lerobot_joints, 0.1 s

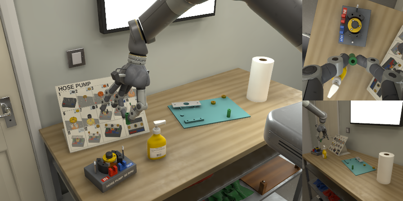R joints -71 48 -48 96 40 72 -44, 496 421 1045, -10 26 -96, 93 38 1, 10, tips 0 -18 175, 30 94 176, 0 15 177, -30 102 174. Torso joints 877. Base. Camera -308 716 1535, 80 -38 -46, -44 -90 -1
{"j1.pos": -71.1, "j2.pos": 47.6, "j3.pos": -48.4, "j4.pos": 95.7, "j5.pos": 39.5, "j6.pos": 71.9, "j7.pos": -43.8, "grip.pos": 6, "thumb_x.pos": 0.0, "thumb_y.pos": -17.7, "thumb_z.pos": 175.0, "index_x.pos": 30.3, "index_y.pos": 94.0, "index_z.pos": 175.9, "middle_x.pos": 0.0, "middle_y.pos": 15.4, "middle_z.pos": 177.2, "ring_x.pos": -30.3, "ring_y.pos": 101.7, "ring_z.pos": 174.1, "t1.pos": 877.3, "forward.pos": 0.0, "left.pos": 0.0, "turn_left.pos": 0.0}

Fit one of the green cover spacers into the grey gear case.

{"j1.pos": -72.2, "j2.pos": 51.1, "j3.pos": -46.7, "j4.pos": 95.4, "j5.pos": 44.9, "j6.pos": 68.2, "j7.pos": -42.5, "grip.pos": 0, "thumb_x.pos": 0.0, "thumb_y.pos": -8.1, "thumb_z.pos": 171.1, "index_x.pos": 30.3, "index_y.pos": 94.0, "index_z.pos": 175.9, "middle_x.pos": 0.0, "middle_y.pos": -0.4, "middle_z.pos": 171.0, "ring_x.pos": -30.3, "ring_y.pos": 107.8, "ring_z.pos": 169.9, "t1.pos": 876.8, "forward.pos": 0.0, "left.pos": 0.0, "turn_left.pos": 0.0}
